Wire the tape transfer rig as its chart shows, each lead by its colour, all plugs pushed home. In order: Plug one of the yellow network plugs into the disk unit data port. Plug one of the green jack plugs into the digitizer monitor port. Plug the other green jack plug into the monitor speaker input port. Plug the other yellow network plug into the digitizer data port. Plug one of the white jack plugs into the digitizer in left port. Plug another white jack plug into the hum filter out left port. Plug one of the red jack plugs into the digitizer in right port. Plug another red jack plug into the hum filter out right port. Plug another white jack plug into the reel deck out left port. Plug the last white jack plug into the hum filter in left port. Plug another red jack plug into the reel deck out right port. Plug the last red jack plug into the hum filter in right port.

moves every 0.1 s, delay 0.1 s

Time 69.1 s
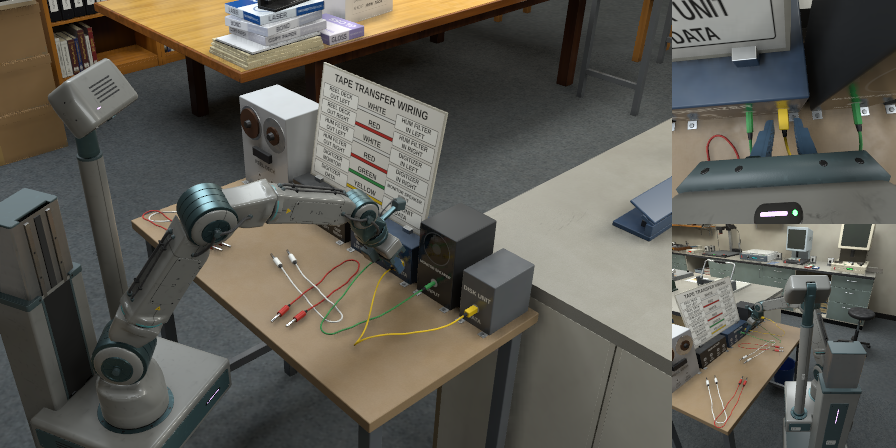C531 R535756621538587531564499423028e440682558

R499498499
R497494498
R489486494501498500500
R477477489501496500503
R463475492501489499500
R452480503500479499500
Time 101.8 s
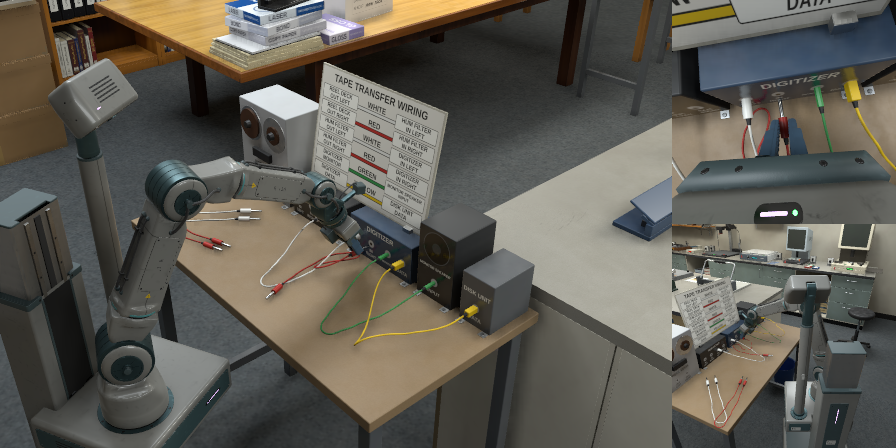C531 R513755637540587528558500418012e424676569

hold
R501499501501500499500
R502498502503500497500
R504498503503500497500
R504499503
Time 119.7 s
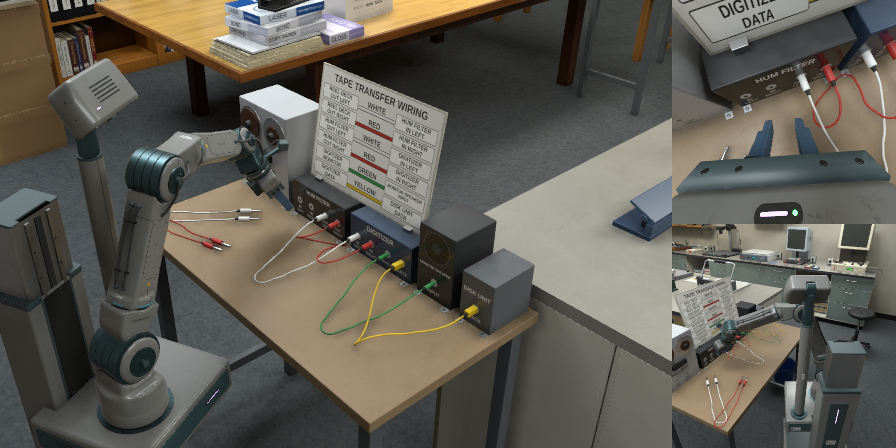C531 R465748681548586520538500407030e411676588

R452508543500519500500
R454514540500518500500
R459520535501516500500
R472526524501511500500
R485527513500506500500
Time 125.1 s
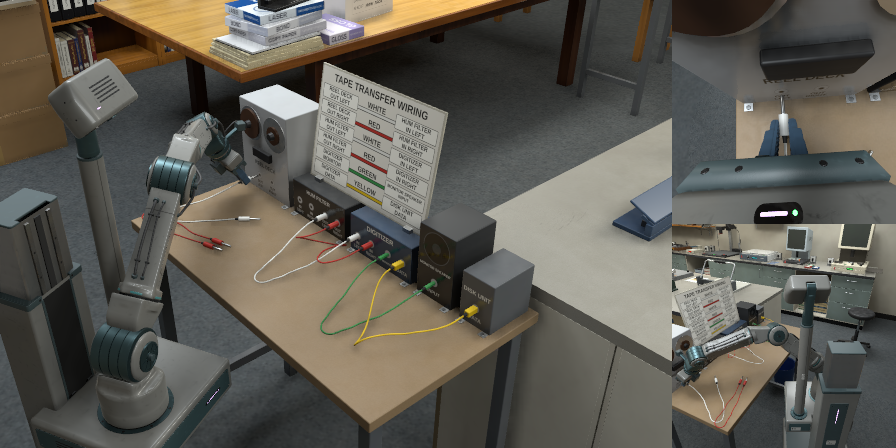C531 R435756729540585534564501423012e410698621

R504500503
R505500503
R506499504
R505499504
R505499503501500499500
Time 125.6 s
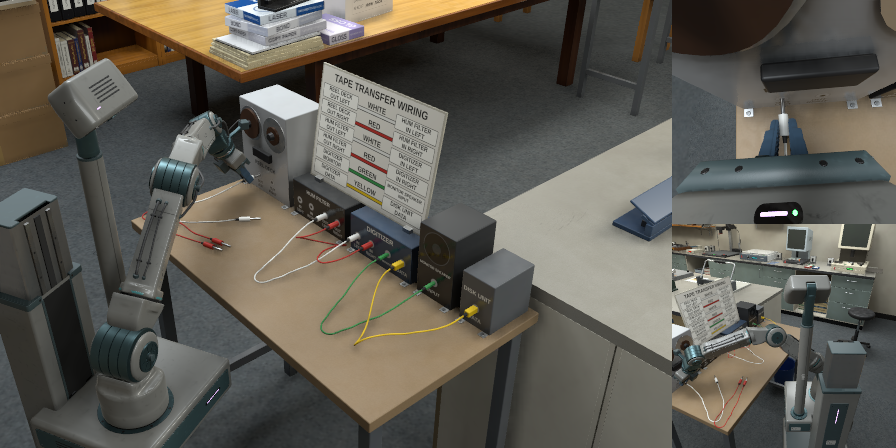C531 R437756731539585534564501424012e411701623

R505499503
R506499504
R507499505
R506499504
R506499505
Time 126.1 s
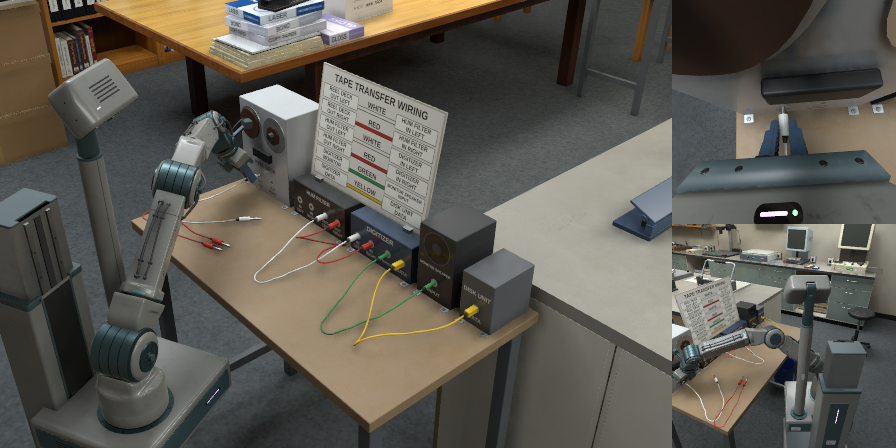C531 R439756733540585534565501424012e412703625

R507499506
R509499507502500498500
R509499507
R508499506
R508499506
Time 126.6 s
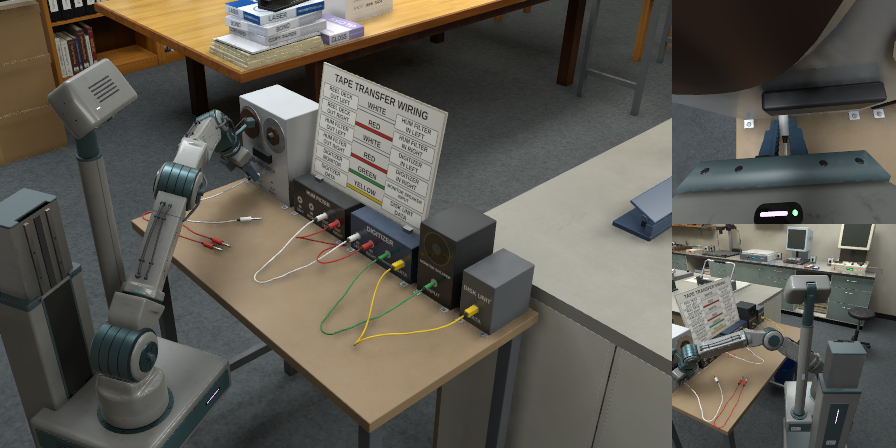C531 R441756734540585534564500423012e412705627

R507499505
hold
R506499504
R504499503
R503499502
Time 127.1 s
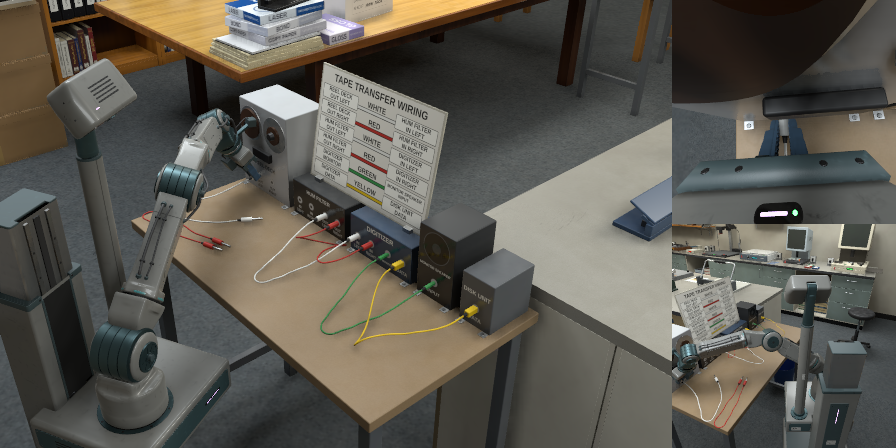C531 R441756735540586533564500423012e412706628

hold
hold
R500500500500500500500
hold
hold
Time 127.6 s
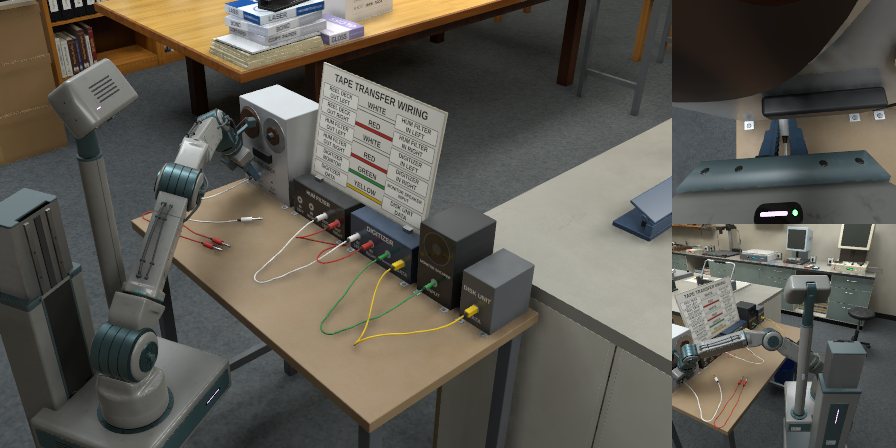C531 R441756735539585534564501423012e412705627

hold
R500500500
hold
hold
hold
R500500500500500500515
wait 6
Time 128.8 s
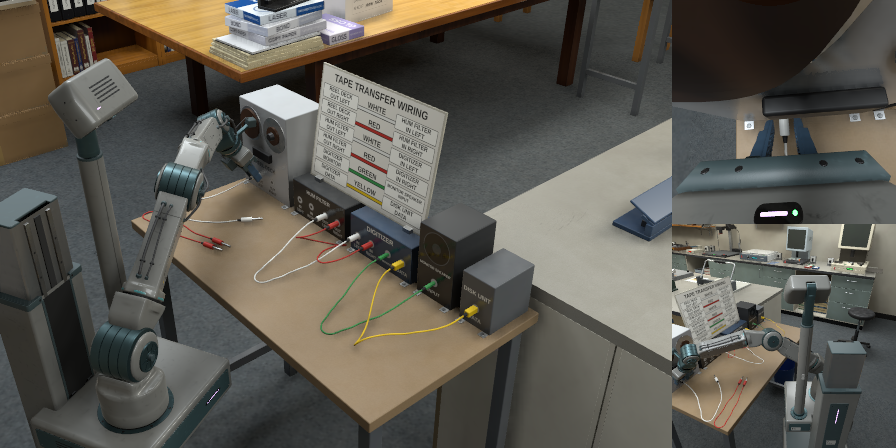C531 R441756735540585534564501423027e412705627

R499497499
R499494498501500499500
R493487490501501499500
R485478480501503499503
R483476465500508500500
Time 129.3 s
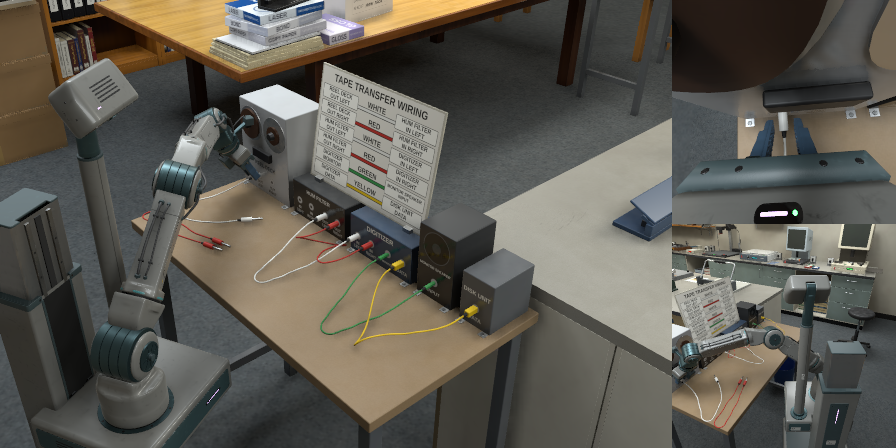C531 R439753732541585534564501423027e411703625

R487482452499514501500
R496494444499521501500
R503504441499525501500
R508515444499525501500
R510523450499523501500
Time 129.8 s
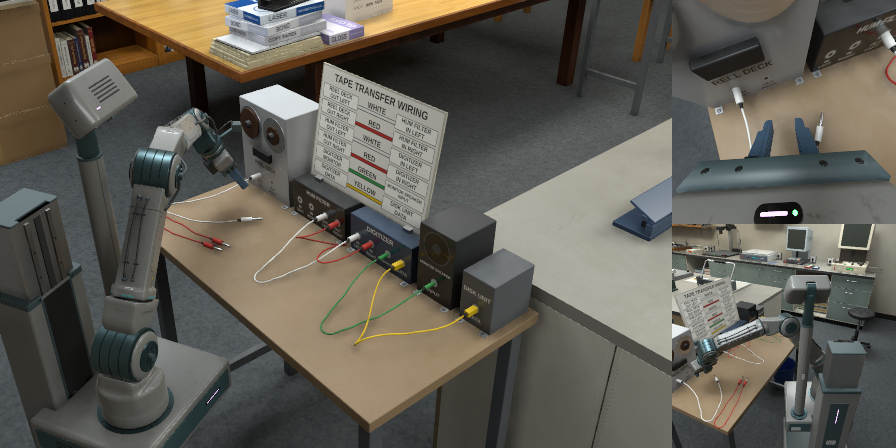C531 R436749706548585520536501407030e405687609

R507528463499517501500
R504528479499510501500
R502522491
R500513498
R499506500
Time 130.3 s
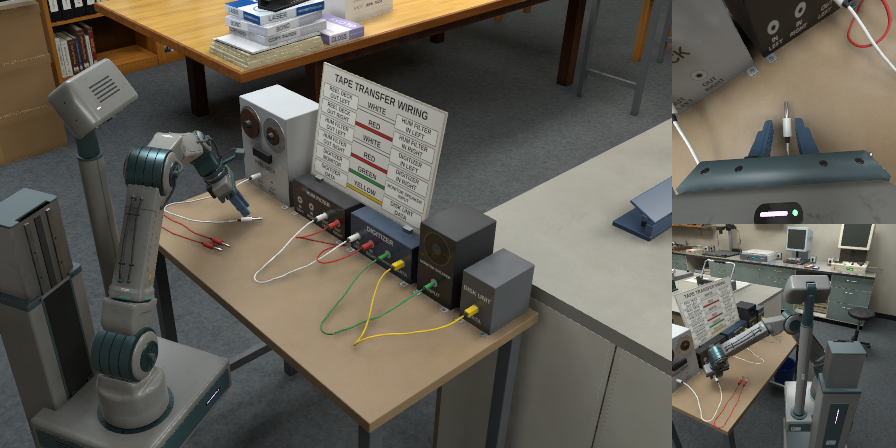C531 R439761693550586509516501401030e404683605

hold
hold
hold
R500501499500501500500
R499504499
R498508498500502500500
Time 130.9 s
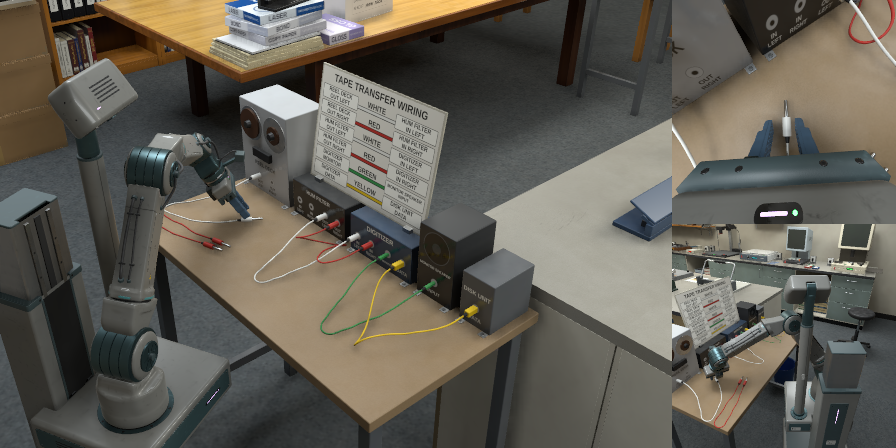C531 R439762693550586509516501401030e404684605

R497511498500503500500
R498511498
R498508498499501500500
R499505499
R500503500500500500469
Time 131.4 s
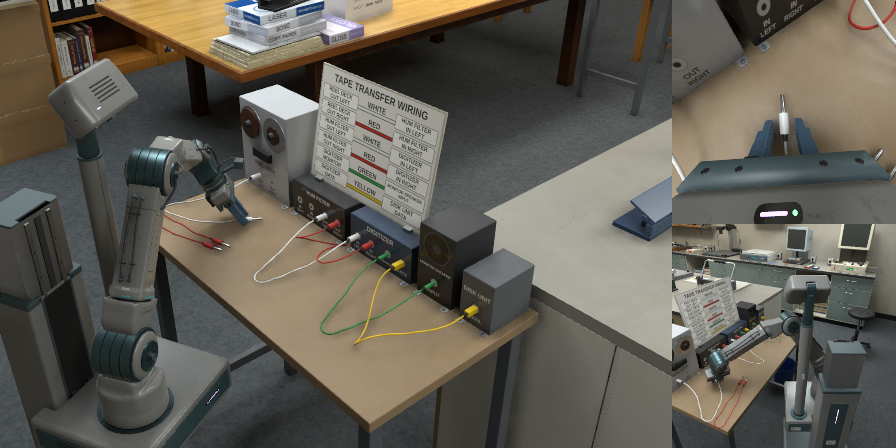C531 R438767692551586506513500401030e404685607

hold
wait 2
R501501499
R501498499
R501493499
R501480499
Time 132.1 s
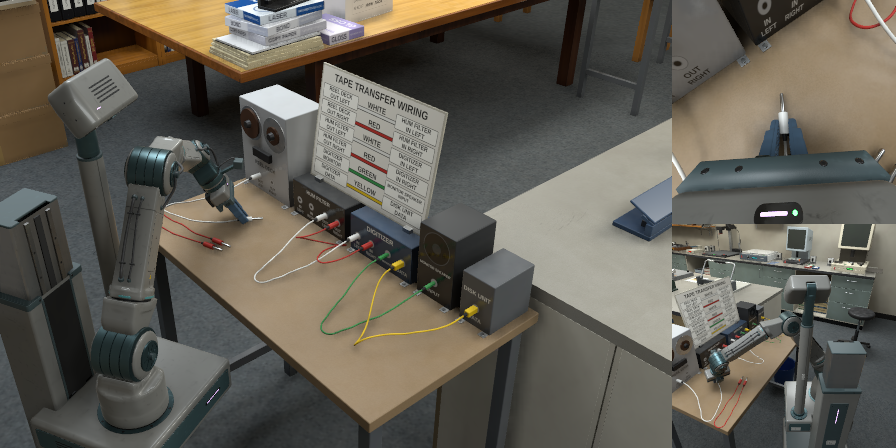C531 R438767693551586507513500401012e404685607

R502469499500499500500
R508467497500493500500
R516473495500485500500
R529485491500476500500
R539497490501470500500
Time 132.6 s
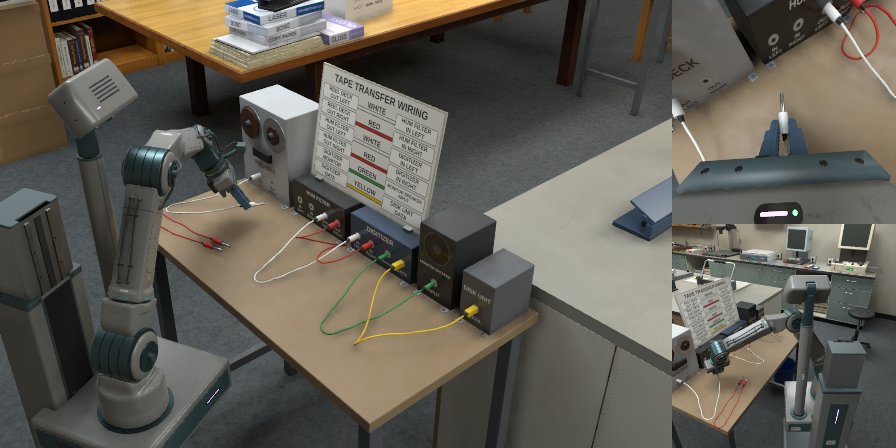C531 R441754691550586512523500403012e404681600

R542507493501470500500
R537511497501475500500
R526511501500484500500
R516508504500493500500
R508503505
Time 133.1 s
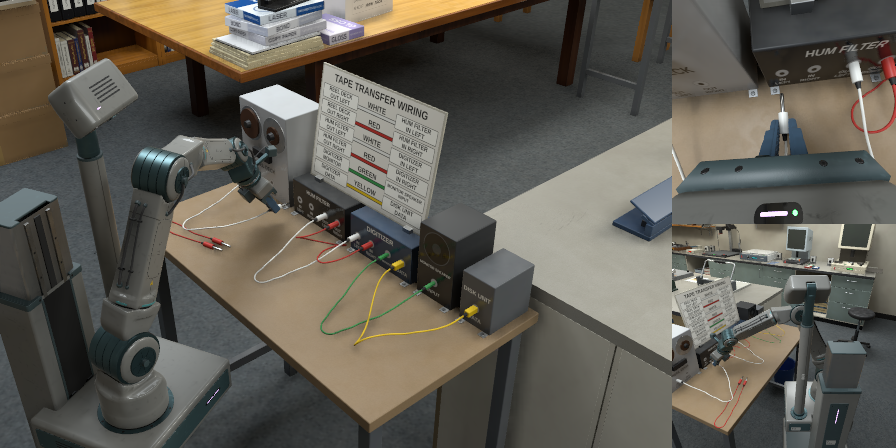C531 R459757689540586533563501422012e413678590

R506501505
R504500503
R502500501
R501499500
hold
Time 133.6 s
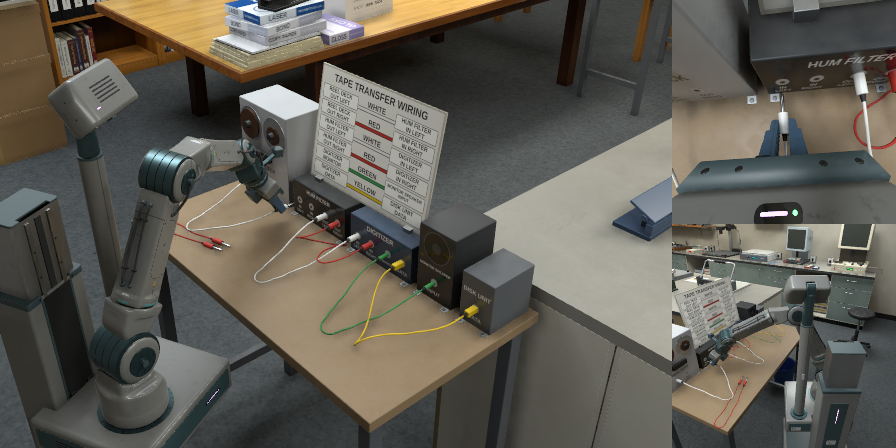C531 R462758691539586533564501423012e415679592

hold
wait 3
R501499500500499499500
R503498500
R504498500
R504498501501500499500
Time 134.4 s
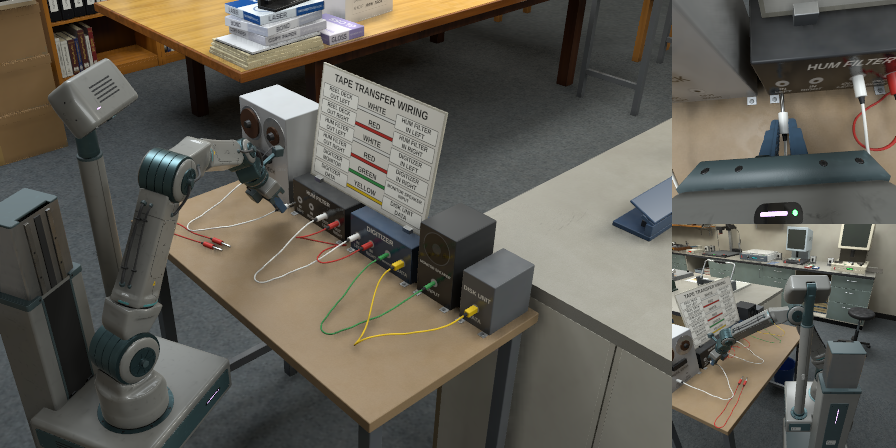C531 R463757691540585534564500423012e415679592

R503498502
R503498502
R504499503
R504500503
R504500504
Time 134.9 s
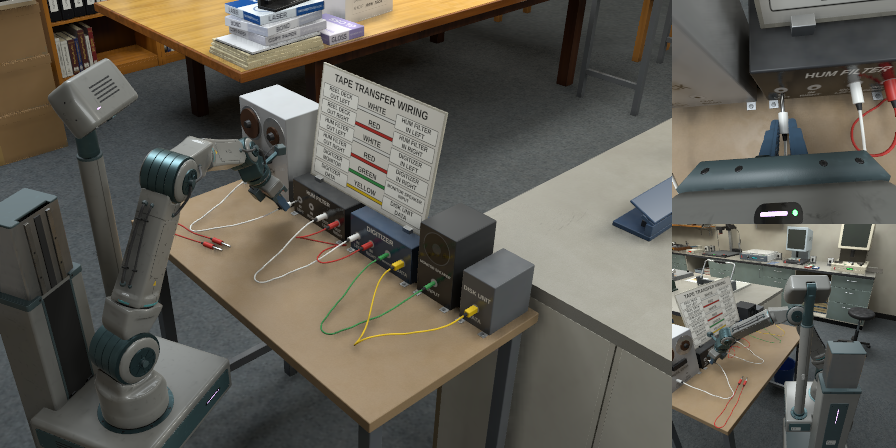C531 R465757692540585534564500423012e416680593

R504500504
R504500504
R504500503
R505500503501500499500
R505500503
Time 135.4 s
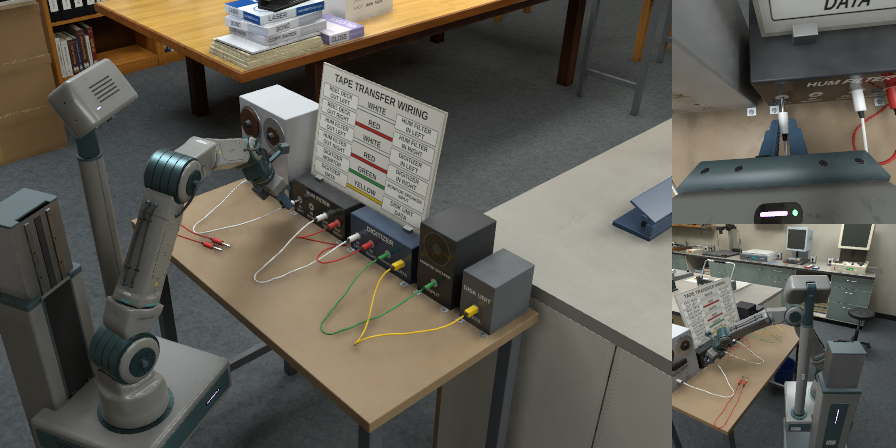C531 R467757694540585534564500423012e418681594

R505500504
R506500505501500499500
R507500505
R507500504
R507500505
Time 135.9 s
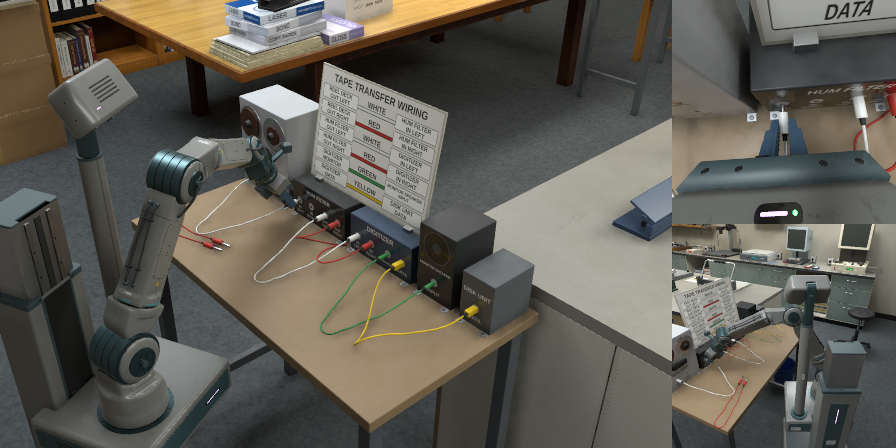C531 R469757696541584535564500423012e418682596

R508501506
R509501507
R510501507
R509501506
R509501506
